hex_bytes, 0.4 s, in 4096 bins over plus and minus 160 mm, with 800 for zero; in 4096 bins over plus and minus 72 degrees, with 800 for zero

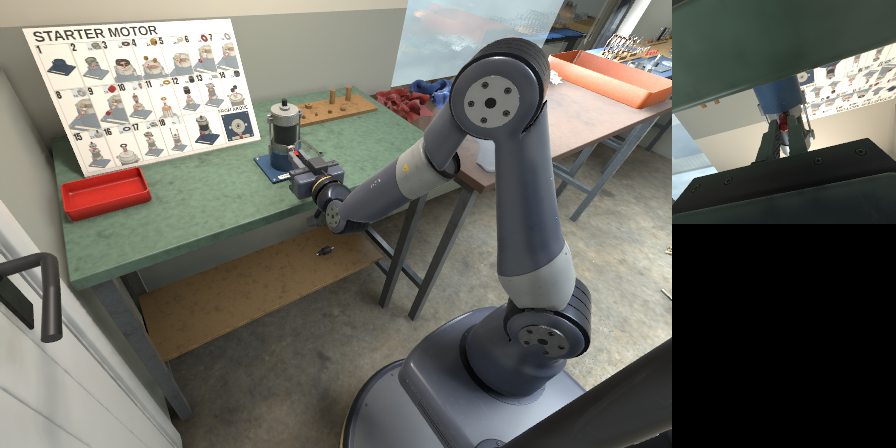R -51 436 677, -51 0 86, -86 -1 -51, 13. Base. Camera 1353, 6 69 72, 100 -9 0

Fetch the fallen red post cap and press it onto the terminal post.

808804817800800800ED5800800800
